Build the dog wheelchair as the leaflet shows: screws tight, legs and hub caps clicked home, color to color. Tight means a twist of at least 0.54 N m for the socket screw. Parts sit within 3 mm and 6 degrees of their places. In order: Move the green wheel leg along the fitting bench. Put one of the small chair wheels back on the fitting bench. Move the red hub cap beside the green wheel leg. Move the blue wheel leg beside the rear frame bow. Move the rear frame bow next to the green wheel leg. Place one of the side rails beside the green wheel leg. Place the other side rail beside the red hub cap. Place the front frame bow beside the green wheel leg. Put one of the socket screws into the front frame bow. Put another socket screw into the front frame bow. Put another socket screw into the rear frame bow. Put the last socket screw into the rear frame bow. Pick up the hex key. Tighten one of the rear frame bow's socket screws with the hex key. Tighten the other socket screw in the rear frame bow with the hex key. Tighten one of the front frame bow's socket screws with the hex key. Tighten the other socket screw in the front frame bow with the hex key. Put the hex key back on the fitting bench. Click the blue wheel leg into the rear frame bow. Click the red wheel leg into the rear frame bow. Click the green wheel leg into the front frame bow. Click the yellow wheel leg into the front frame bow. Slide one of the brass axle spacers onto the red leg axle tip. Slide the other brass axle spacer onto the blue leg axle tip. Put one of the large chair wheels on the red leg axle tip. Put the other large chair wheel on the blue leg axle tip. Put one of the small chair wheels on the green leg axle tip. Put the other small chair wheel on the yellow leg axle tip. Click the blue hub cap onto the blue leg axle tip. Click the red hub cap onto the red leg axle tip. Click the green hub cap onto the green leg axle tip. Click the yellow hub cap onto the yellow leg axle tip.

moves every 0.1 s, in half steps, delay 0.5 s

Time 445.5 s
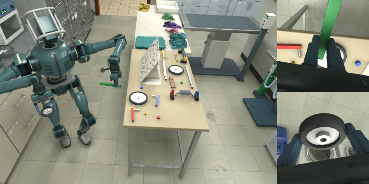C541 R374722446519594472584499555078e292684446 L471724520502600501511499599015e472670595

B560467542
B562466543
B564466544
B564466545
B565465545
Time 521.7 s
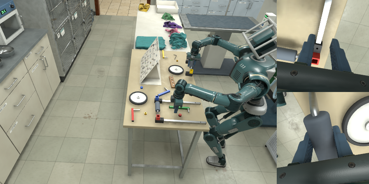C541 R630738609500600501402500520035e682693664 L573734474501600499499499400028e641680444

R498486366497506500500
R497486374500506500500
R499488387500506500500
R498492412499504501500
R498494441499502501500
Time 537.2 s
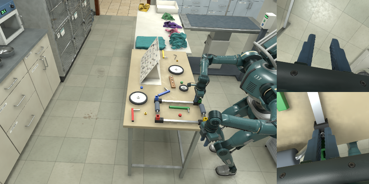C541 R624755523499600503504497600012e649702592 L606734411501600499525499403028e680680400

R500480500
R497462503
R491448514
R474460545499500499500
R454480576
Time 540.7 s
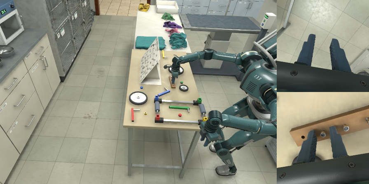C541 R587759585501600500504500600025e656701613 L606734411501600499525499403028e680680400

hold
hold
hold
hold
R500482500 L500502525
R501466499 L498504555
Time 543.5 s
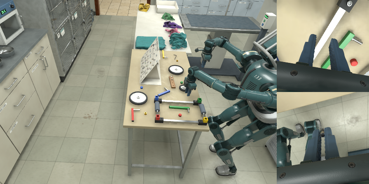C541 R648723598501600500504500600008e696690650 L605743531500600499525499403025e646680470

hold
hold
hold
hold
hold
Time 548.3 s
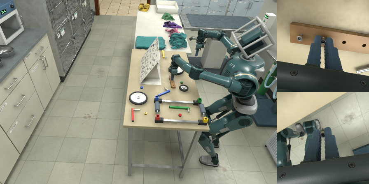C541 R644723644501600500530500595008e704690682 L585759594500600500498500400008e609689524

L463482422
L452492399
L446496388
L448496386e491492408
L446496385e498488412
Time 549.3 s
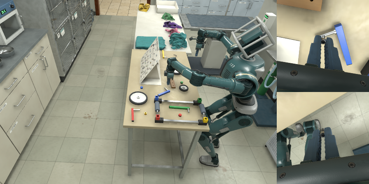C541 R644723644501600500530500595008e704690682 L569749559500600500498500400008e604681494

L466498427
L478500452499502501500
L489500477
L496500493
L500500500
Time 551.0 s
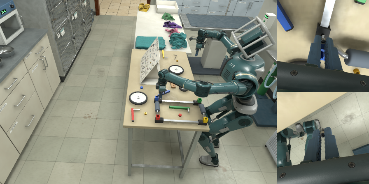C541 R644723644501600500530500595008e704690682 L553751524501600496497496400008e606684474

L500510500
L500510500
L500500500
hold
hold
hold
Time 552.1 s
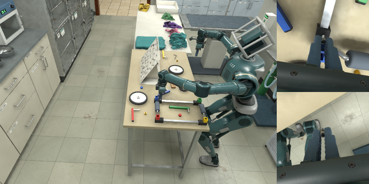C541 R644723644501600500530500595008e704690682 L553752524501600496497496400008e606685474

hold
hold
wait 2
L500502500499502499500
L500506500
L499510501
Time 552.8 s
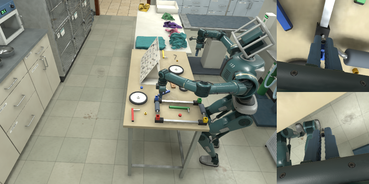C541 R644723644501600500530500595008e704690682 L553751524500600496498496400008e606684474

L499512501
L500512500
L500500500
hold
hold
hold
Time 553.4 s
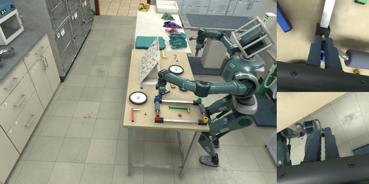C541 R644723644501600500530500595008e704690682 L553752524501600495497495400008e606685475

hold
hold
L501494499501500499500
L501488499
L500490500
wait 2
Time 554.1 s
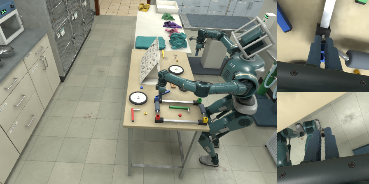C541 R644723644501600500530500595008e704690682 L553752524501600495497495400008e606685475

hold
L500504500
L500508500
L500508500
hold
hold
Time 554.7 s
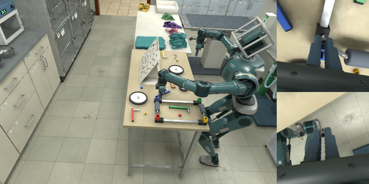C541 R644723644501600500530500595008e704690682 L553751524502600496497496400008e606684475

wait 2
L500502500
L500504500
L500506500
hold
L500506500
hold
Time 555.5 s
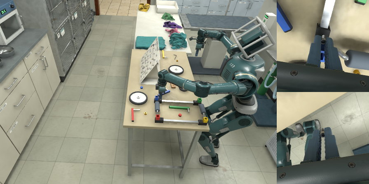C541 R644723644501600500530500595008e704690682 L553752524502600496497496400008e606685475

hold
L500504500
L499504501
hold
L503504500
hold
L503504497
L501504496
L500504494
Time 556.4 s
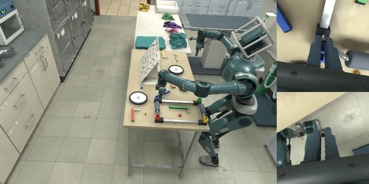C541 R644723644501600500530500595008e704690682 L553752524502600496497496400008e606685475

L499506496
L497506497
L496504499
L496504501
L497506503
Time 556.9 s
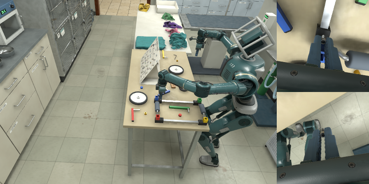C541 R644723644501600500530500595008e704690682 L554752524501600496497496400008e606685474

L500506503
L501504504
L504504504
L504506504
hold
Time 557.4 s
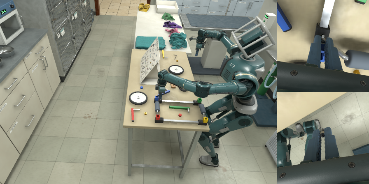C541 R644723644501600500530500595008e704690682 L553752524502600496497496400008e606685475

hold
L500502500
hold
L500504500
L500504500
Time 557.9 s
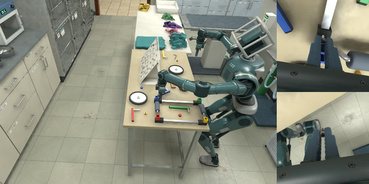C541 R644723644501600500530500595008e704690682 L553753524502600496497496400008e606686475

L500504500
L500504500
L500504500
L500504500
hold
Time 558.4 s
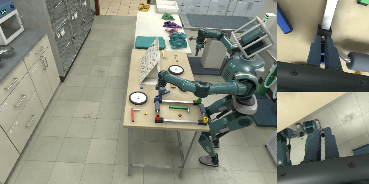C541 R644723644501600500530500595008e704690682 L553754524502600496497496400008e606686475

L500504500
hold
L500504500
L500504500500498500500
hold
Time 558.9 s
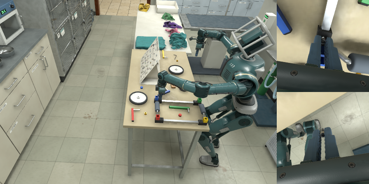C541 R644723644501600500530500595008e704690682 L553755524502600496497496400008e606686475

L500504497
L500506497
hold
L499508499
L500506500500500500500
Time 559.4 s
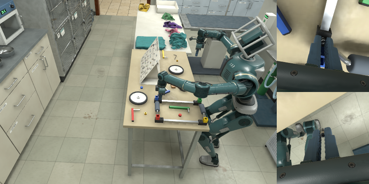C541 R644723644501600500530500595008e704690682 L553756524501600496498496400008e606687475

hold
hold
hold
L500500500
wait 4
L500500500500500500510
L500500500500500500506
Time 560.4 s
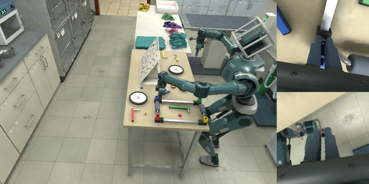C541 R644723644501600500530500595008e704690682 L553756524501600496498496400008e606687475

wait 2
L500496500500500500508
L500488500
L500470503
L501452510
L512454533
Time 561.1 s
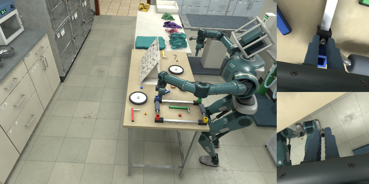C541 R644723644501600500530500595008e704690682 L553756524501600496498496400014e606687475

L526470567
L538486594500500500500
L544494611
L549498619503500500500
L549500619e498494578
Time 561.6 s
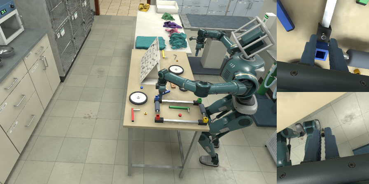C541 R644723644501600500530500595008e704690682 L554747527501600496498496400022e606683476

L549498619
L549496619501500501500
L551498621503500500503
L548498621
L546498617501500501500
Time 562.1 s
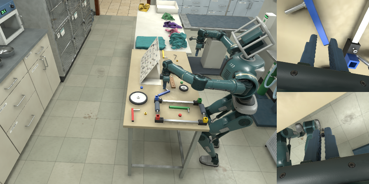C541 R644723644501600500530500595008e704690682 L565745553501600497498497400022e604682494

L544498608
L536498588
L526498564503500500500
L516500537
L505500514
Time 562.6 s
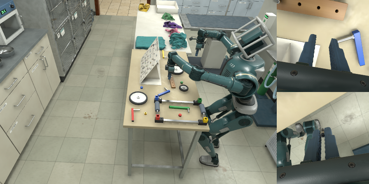C541 R644723644501600500530500595008e704690682 L577744586501600498498498400025e608683521

hold
hold
L500500500
L500512500
L500534500
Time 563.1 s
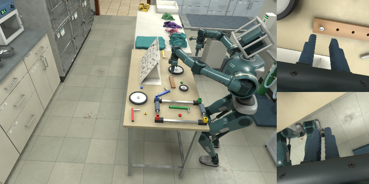C541 R644723644501600500530500595008e704690682 L585744604500600499498499400025e615685536

L499550499
L499550499
L499542501
L499540501
L500530500
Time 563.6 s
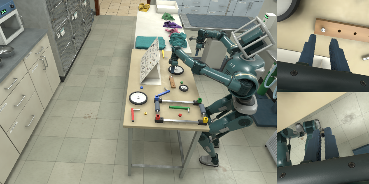C541 R644723644501600500530500595008e704690682 L585749604500600499498499400025e615686536

hold
hold
L500500500501500501475
L500500500
hold
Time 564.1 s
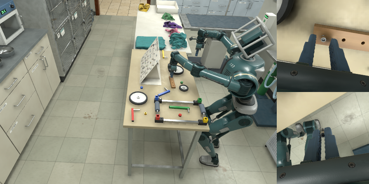C541 R644723644501600500530500595008e704690682 L585759604500600499498499400025e615693536

hold
hold
hold
hold
hold
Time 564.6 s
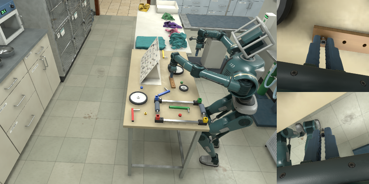C541 R644723644501600500530500595008e704690682 L585759604499600500498500400009e614693536

L500478500
L499456496
L493450473
L487460446
L477474413e462466415
L472486391499500499500
L469496379
L469500377
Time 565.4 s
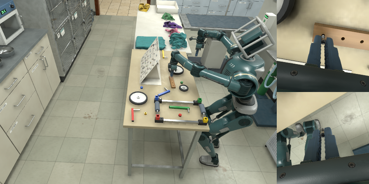C541 R644723644501600500530500595008e704690682 L584753603499600500498500400008e613688533

L468500375
L466500376
L468500375
L469502377
L468502375e520496406
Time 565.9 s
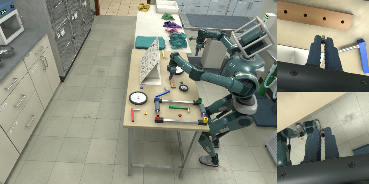C541 R644723644501600500530500595008e704690682 L577748573499600500498500400008e604682504

L466500376
L468498378
L468500375
L468502378
L466500376
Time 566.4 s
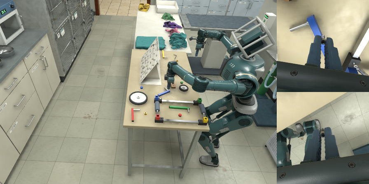C541 R644723644501600500530500595008e704690682 L569748543500600500498500400008e606682476

L468500378e530504448
L468500378e529504455
L470500386e526502464
L475500399
L480500422
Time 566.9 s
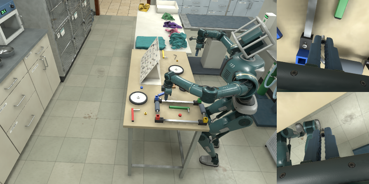C541 R644723644501600500530500595008e704690682 L561748509500600500498500400008e615684455

L487500446
L492500472
hold
hold
hold
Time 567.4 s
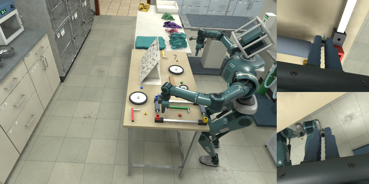C541 R644723644501600500530500595008e704690682 L554748479501600500498500400008e621685447

L500500500500502500500
hold
L500504503
L500510503501500499500
L500514503
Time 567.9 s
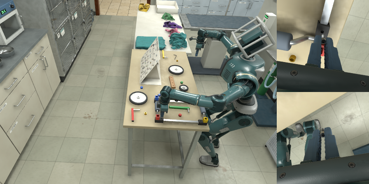C541 R644723644501600500530500595008e704690682 L552748474501600499498499400008e621685446

L500512500
L500508500
L500504500
hold
hold
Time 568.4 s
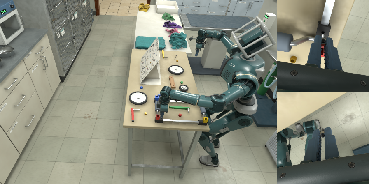C541 R644723644501600500530500595008e704690682 L552749474501600500497500400008e621686446

hold
L500504500
L500508500
L500512500500500497500
L500512500
L500512500500500500500
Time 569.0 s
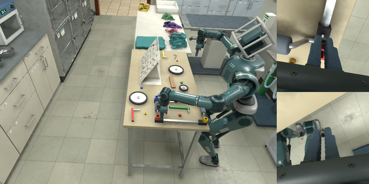C541 R644723644501600500530500595008e704690682 L552751474501600500497500400008e621686446

L500510500
L500510500
L500510500
hold
L500500500
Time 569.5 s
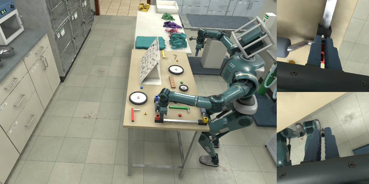C541 R644723644501600500530500595008e704690682 L552754474502600500497500400008e620687447

hold
hold
hold
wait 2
R488504479500502500500 L500500500500500500510
R472508452500504500500 L500500500500500500514
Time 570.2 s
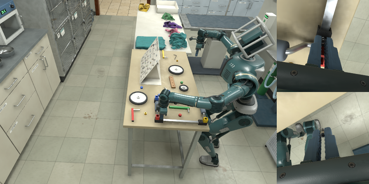C541 R644723644501600500530500595008e704690682 L552755474502600500497500400008e620688447

R456512423500506500500 L500496500
R443514402500508500500 L500488500
R436516389500508500500 L500468500
R434518383499508501500e382496445 L504450501
R432518382499508501500e388496433 L524446510
R432518382499510501500e394498422 L545450523
R431518380500510500500e399500411 L570456535
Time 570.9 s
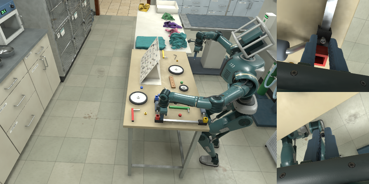C541 R635726629501600500534499594008e687689678 L552754474502600500497500400022e620688447

R432516382500510503500 L588456545
R432518382500510503500 L598458549
R432516382499508501500 L598458549
R431518383499508501500 L597458551
R431518383499510501500 L597456551
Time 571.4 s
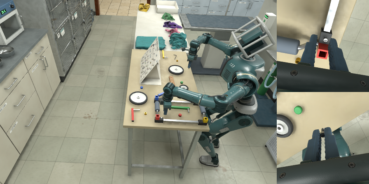C541 R617730597502600500542499591008e657689658 L561741479501600500497500400022e625683441

R435516390499508501500 L588462545
R441514402500508503500 L579468538
R453512423500506503500 L559474529
R468508447500504503500 L542482520
R482504476 L521490513
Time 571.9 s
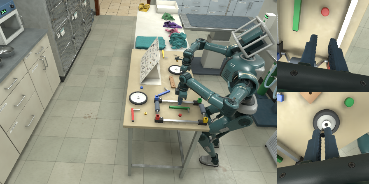C541 R599735565502600500550499587008e639689627 L587729493501600500497500400022e633682435

hold
hold
hold
hold
hold
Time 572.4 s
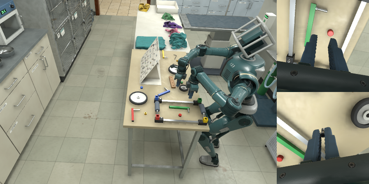C541 R589738547501600501554499584008e635689604 L601723500501600500497500400022e634680434

B499501503
B497502513
B493504528
B490507542
R500498497500500500500 B487509553
R500500497 B484510563
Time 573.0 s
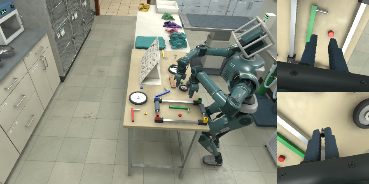C541 R588738547500600500553499585008e635689604 L601723499502600500498500400022e635680434

B482511569
B481511574
B482511574
B483511571
B484510565
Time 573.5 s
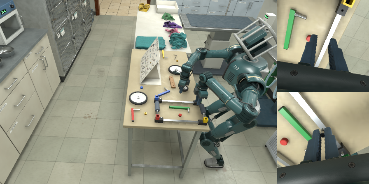C541 R596738518501600500536499593008e632689586 L617723474502600501517500401022e659680418

B485509557
B488507546
B492505533
B496503518
hold
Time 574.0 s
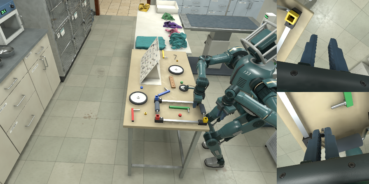C541 R613738484500600501513499599008e632689556 L645723447501600501540501408022e703680402

hold
hold
hold
hold
R496520504
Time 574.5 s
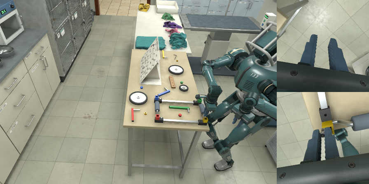C541 R624738471500600501502499600008e635689545 L659723437501600501549501413022e722680398

R494540508500502500500
R493548510
R494540508500502500500
R497524506
R499508501
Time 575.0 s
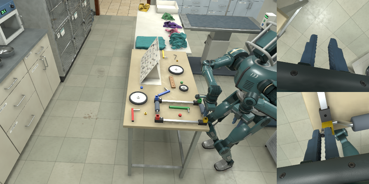C541 R623739472500600501503499600008e634690545 L659723437501600501549500413022e721680398

hold
hold
R499506499503500503500
R497512500506502506500
R499514501
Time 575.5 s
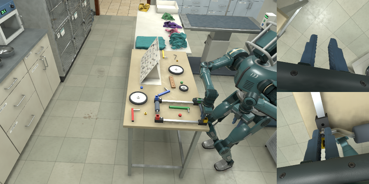C541 R622748473500600501504499600008e633694547 L659723437501600501549500413022e721680398

R500512500501500501500
hold
hold
R500500500
hold
hold
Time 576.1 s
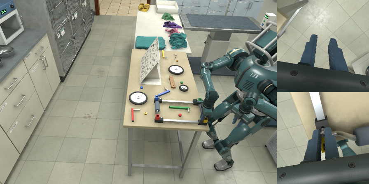C541 R622751473498600503505497600008e634695546 L659723437501600501549500413022e721680398

R501504501
R501508501
R499512501
R499512501
R500510500
R500510500
R500512500
R500510500
